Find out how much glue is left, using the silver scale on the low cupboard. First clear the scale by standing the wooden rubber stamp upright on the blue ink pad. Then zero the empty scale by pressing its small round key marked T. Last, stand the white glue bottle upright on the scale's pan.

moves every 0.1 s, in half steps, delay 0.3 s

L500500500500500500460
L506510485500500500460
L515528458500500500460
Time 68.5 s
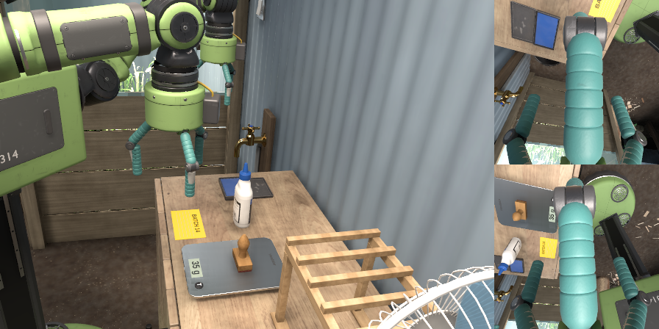C527 R484579392500600500449500414102e421534363 L491580497500600500450500414102e448539549

L528548427500500500467
L536564402
L542574387
L543580379
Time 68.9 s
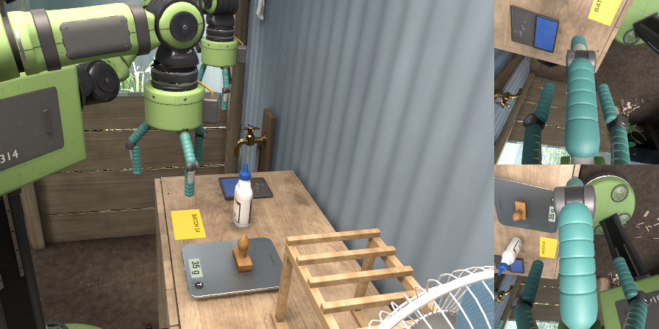C527 R483578392500600500449500414102e421534363 L492583494500600500450500414055e449539548

L544582377
L544582377
L544584377e583494384
L544584377e588524390
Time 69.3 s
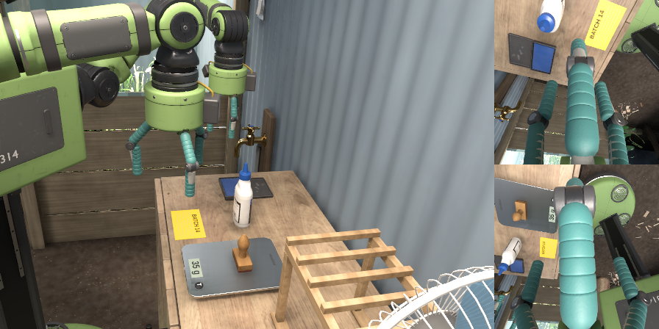C527 R484579392500600500449500414102e421534363 L499594476500600501450501414054e459531536

L544586377e591550397
L543588379e587564398
L542586389e576570405
L536582402e559564410
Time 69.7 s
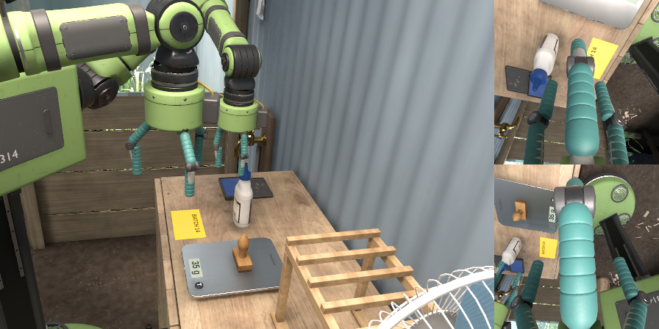C527 R484579392500600500449500414102e421534363 L506607457500600501449501414054e473528517

L528572423
L519562446
L511544469
hold
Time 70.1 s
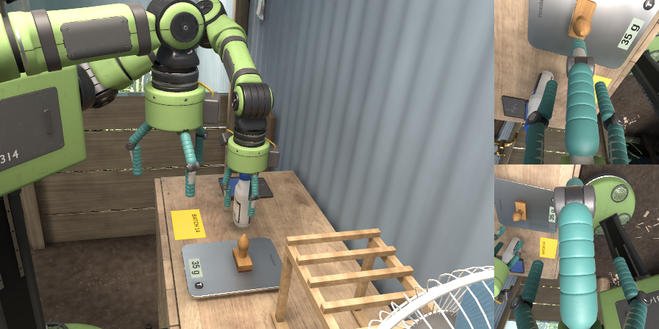C527 R484579392500600500449500414102e421534363 L512621440500600501449500414054e485538501

hold
hold
hold
L500532500
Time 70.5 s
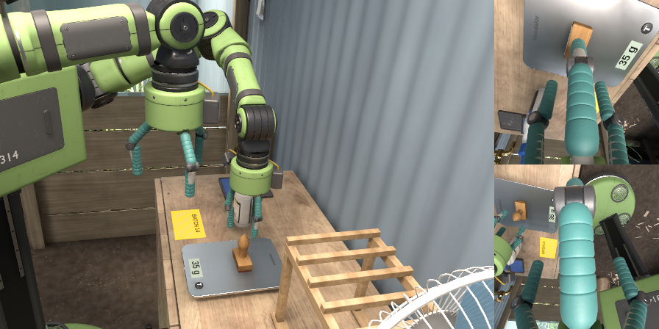C527 R484579392500600500449500414102e421534363 L514628434500600500450500414054e489543494

L500560502
L498578502
L500572502
L500554500
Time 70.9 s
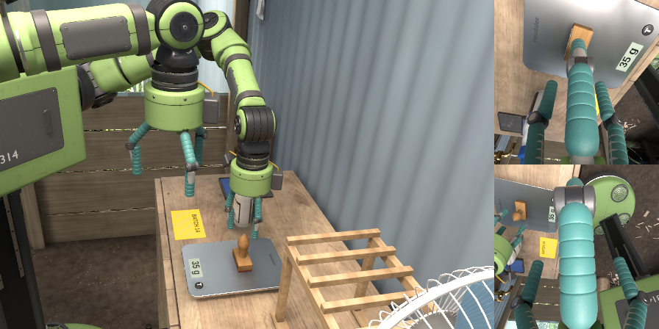C527 R484578392500600500449500414102e421534363 L514630434500600500450500414054e489544494

L500536500
hold
L500508500500500500460
L500504500500500500460
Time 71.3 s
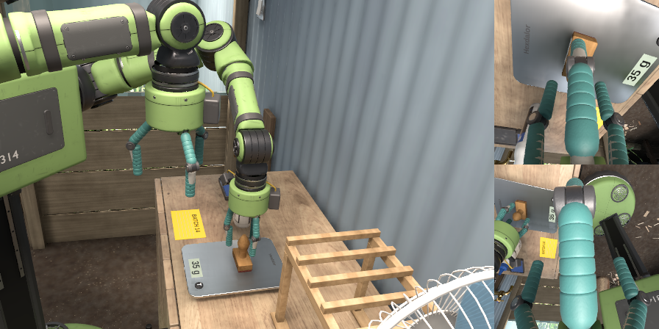C527 R484579392500600500449500414102e421534363 L514641435500600500450500414054e491549491

L500504500500500500460
L500504500500500500472
hold
hold
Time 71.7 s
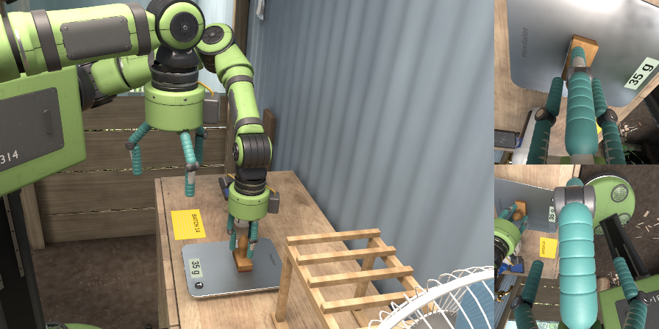C527 R484579392500600500449500414102e421534363 L514642435500600500450500414026e491550490

L500502500500500500494
hold
hold
L492484511
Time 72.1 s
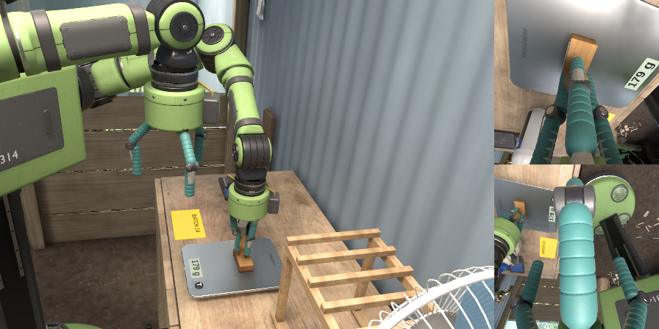C527 R484579392500600500449500414102e421534363 L514643434500600500450500414015e492550490

L484466524
L464456551
L445456578
L429466604
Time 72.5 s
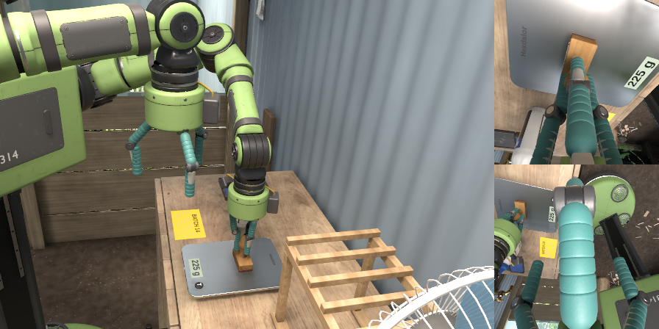C527 R484579392500600500449500414102e421534363 L514643435500600500449500414015e491550491

L422472619
L423480628502500502500
L428484632e437524654
L438488638
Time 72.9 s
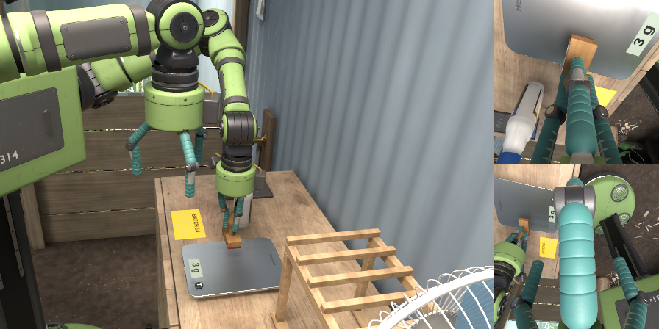C527 R484579392500600500449500414102e421534363 L507636445501600500450500414015e487544503

L448490638
L464494616
L478498588e435638605
L492500566e449676569
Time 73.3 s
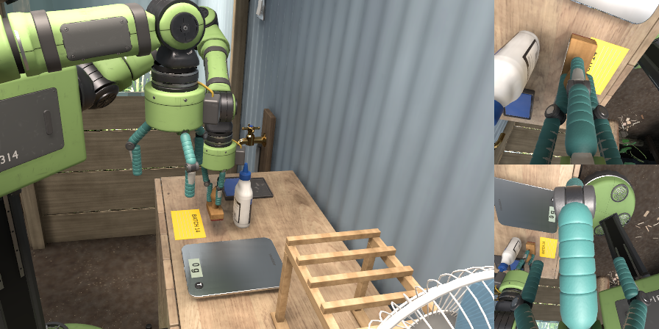C527 R484579391500600500449500414102e421534363 L494632469500600500450500414015e478546528

L498502554e455712540
L499502555
L505506572e444654509
L518510604e426602517
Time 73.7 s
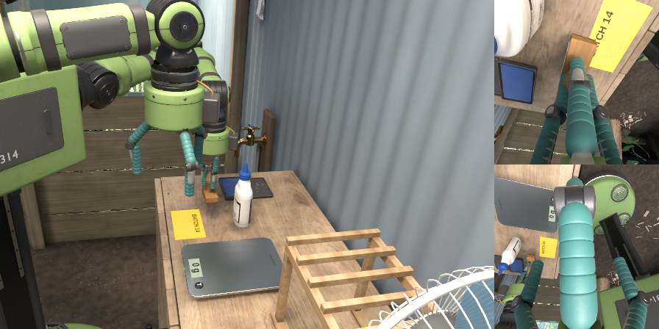C527 R484578392500600500449500414102e421534363 L491631484500600499450499414015e466567548

L537518627e421558526
L553526640e426516533
L562534633e447484530
L565540614e466472525
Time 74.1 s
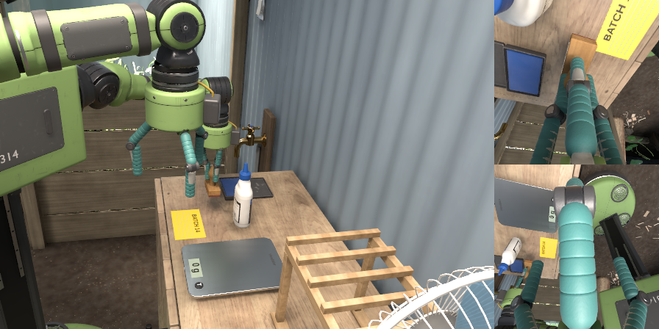C527 R484579392500600500449500414102e421534363 L492632495500600499449499414015e457595551

L555542586e486474514
L542540557e495484507
L525536532
L512528516
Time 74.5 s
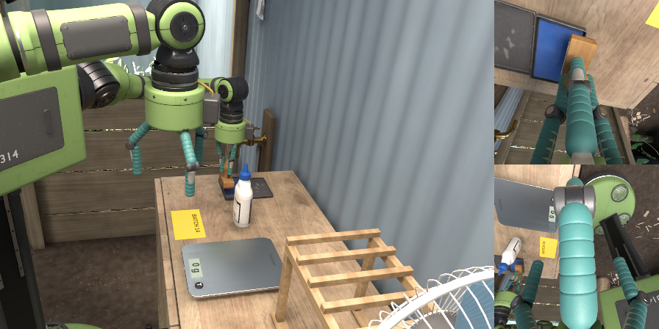C527 R484579392500600500449500414102e421534363 L500637513499600499450499414015e447597555

L505518507
hold
hold
L500504502
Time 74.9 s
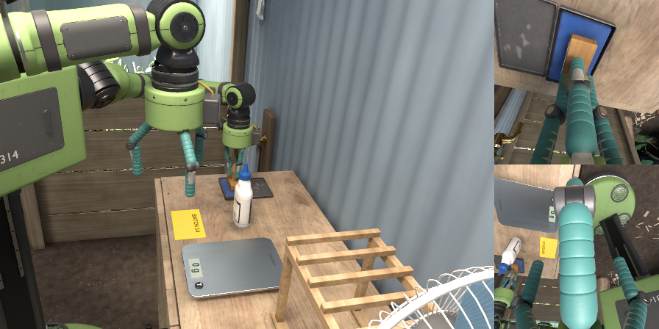C527 R484579392500600500449500414102e421534363 L506643520500600500449500414015e447595556

hold
hold
R506528511500500500460 L500504502500500502535
R510558524500500500460
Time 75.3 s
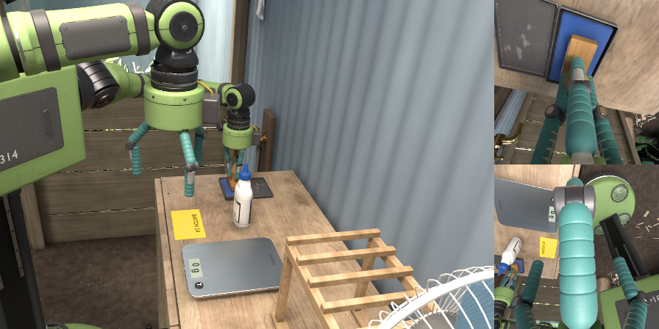C527 R483578392500600500449500414102e421534363 L506644520500600500449500414015e447595556

R514594539500500500460
R517614545500500500460 L502496500500500500500
R519624549500500500460 L500472498
R518628551500500500460e538550518 L501442496
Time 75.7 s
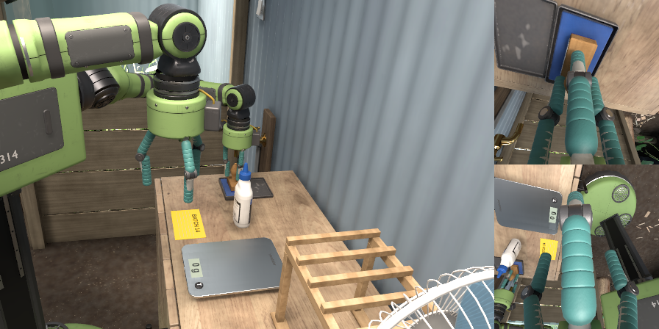C527 R484584394500600500449500414067e422535363 L506644520499600500449500414041e446595556

R518628551500500500475e539552524 L504410486
R518630551e536556526 L506390473500500500506
R519632549e538562530 L510382451
R519632548 L513384429
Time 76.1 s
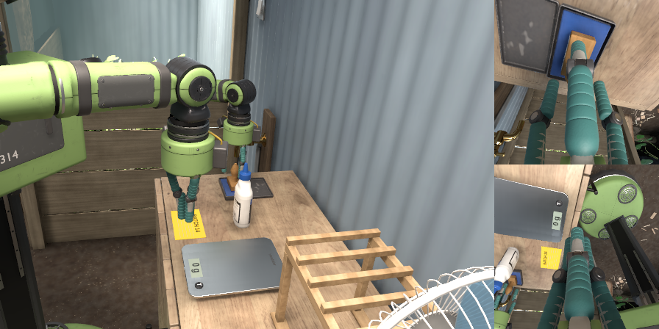C527 R487603401500600500449499414002e427543365 L506639520500600500450500414050e447595556

R517632543 L516388413
R516632539 L517394405
R511624532 L518408396
R508610524 L520426386
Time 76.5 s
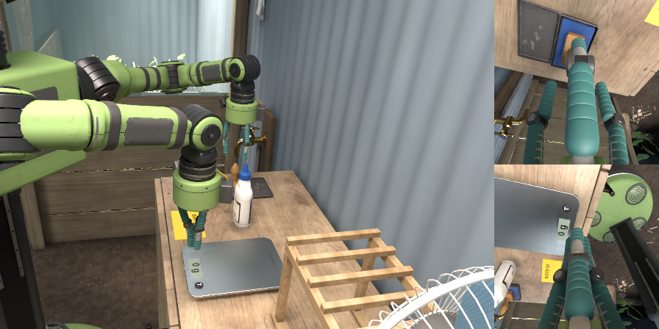C527 R490624409499600500449499414002e434553370 L508621512500600500449500414056e454587555

R504590513 L520456386
R501570506 L519484392e552420439
R502552502 L513510415
R500536502 L509524441498498500500
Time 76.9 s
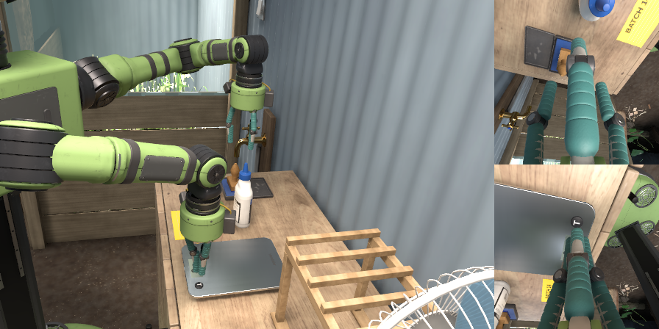C527 R492644414499600500449499414002e438565375 L511606495500600501449500414056e466569548

R502522500 L505522468
hold
hold
hold
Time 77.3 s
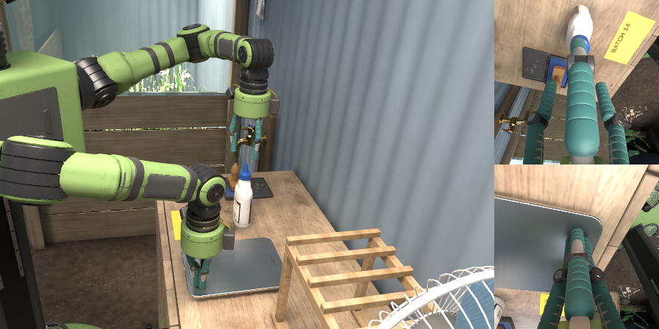C527 R493652415500600500449500414002e439571377 L513606483499600501450500414056e473558539

hold
hold
hold
hold
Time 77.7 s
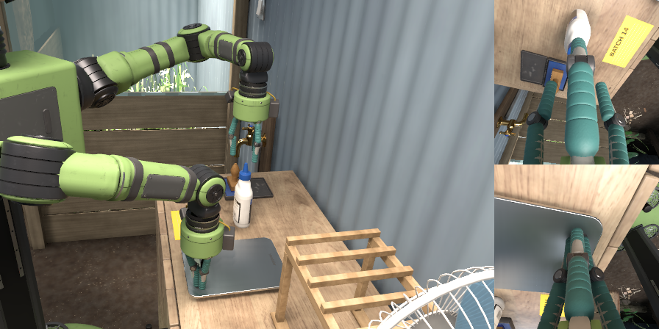C527 R493652415500600500449500414002e439571377 L513608481500600500450500413056e474557538

L506502499
hold
hold
hold
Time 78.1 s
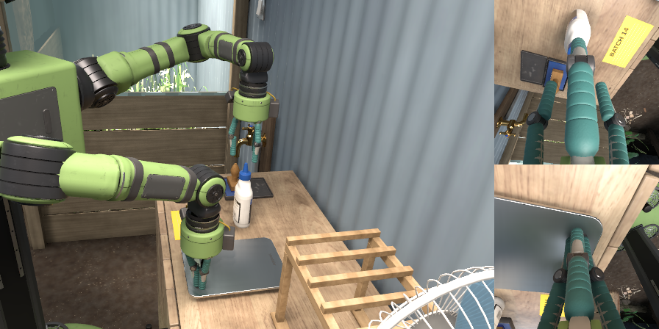C527 R493652415500600500449500414002e439571377 L513608481500600500450500413056e474558539

hold
R498482500 L502534500
R492452499500500500540 L500564498
R467422493500500500540 L498584500
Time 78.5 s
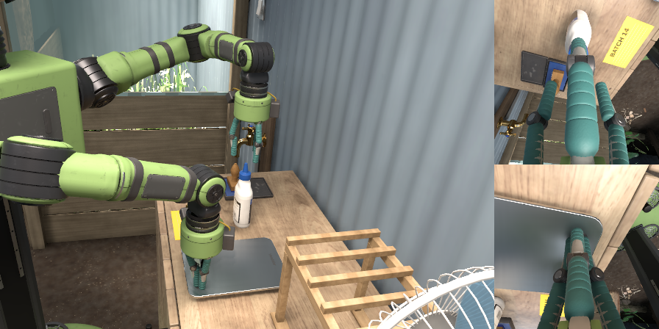C527 R493652415500600500449500414002e439571377 L513608481500600500450500413056e474557538

R439406486500500500540e468412444 L496578499
R416412481500500500525 L496556499
R408430479 L496538499
R431458485 L500520500
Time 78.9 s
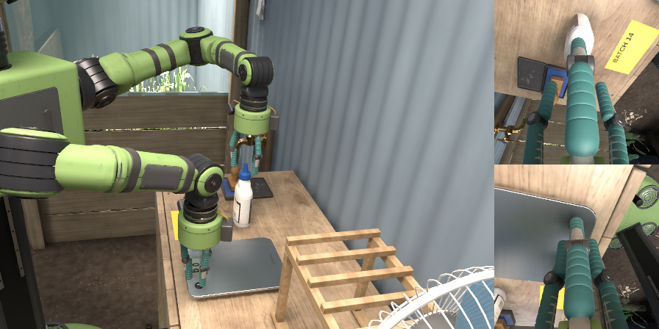C527 R491647415500600500449500414025e438567375 L513616481499600500450500413056e474559539

R461480492 L502512500500500500469
L502506500
R496498499
L500502500
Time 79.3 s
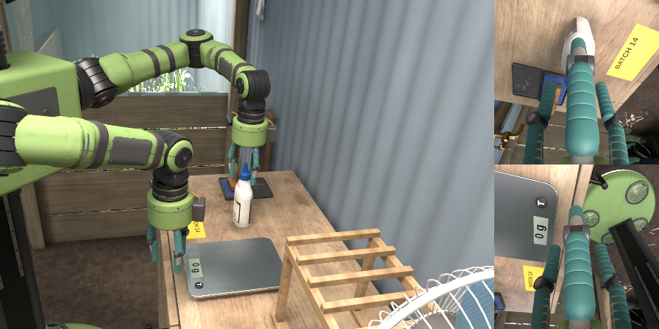C527 R478634411501600500449500414050e432554365 L513623481500600500450500413056e475561539

hold
hold
L500502500500500500496
hold
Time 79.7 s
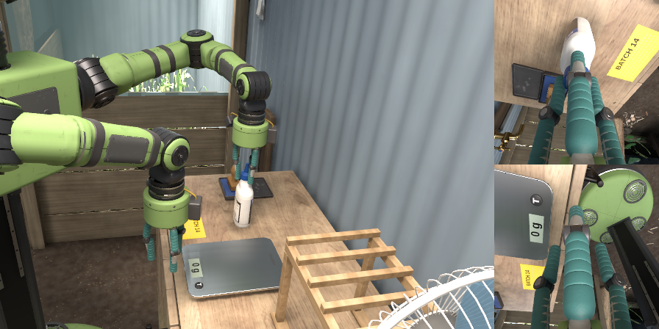C527 R476634411500600500449500414050e431553364 L513624481500600500450500413029e475561539

hold
hold
hold
L501482496
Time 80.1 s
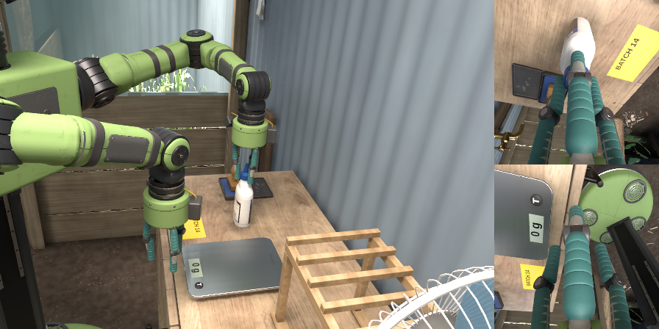C527 R477634411500600500449500414050e431553364 L513624481500600500450500413029e475562539

L502462488
L502442464
L502436436
L501442405e538444429
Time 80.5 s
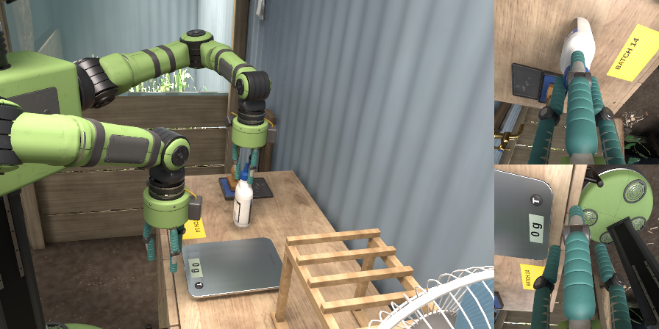C527 R477634411500600500449500414050e431553364 L513623481500600500450500413029e475562539

L502456385
L502472375
L502482371
L502492369
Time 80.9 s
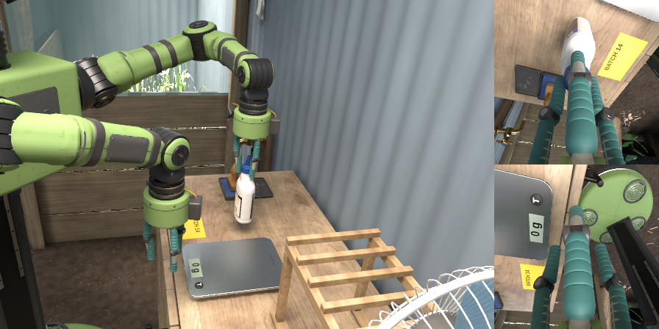C527 R476634411500600500449500414050e431553364 L513614470500600500450500413029e478555533

L502500371
L502516385498500500500
L500530407
L499540441
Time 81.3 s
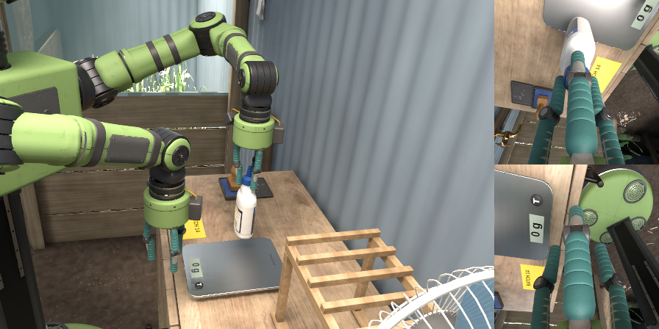C527 R477634411500600500449500414050e431553364 L514611450500600501450500413029e485547515

L501540470e513518472
L502530490e510520489
L500520498
L500510500
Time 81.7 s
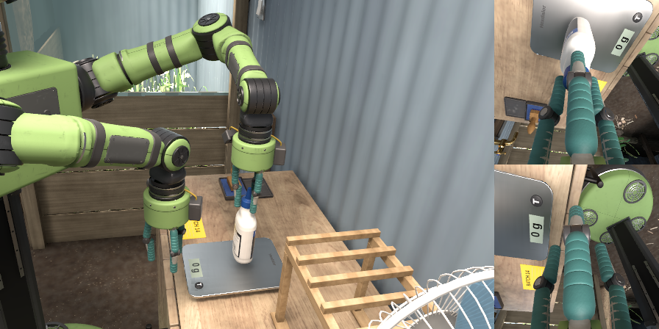C527 R477634411500600500449500414050e431553364 L514616435499600500450500413029e489545500

hold
hold
hold
hold
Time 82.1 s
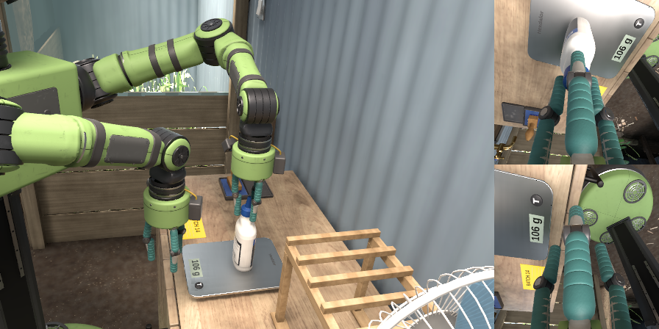C527 R477634411500600500449500414050e431553364 L514619435500600500450500413029e490548499

L500502500500500500523
hold
hold
hold
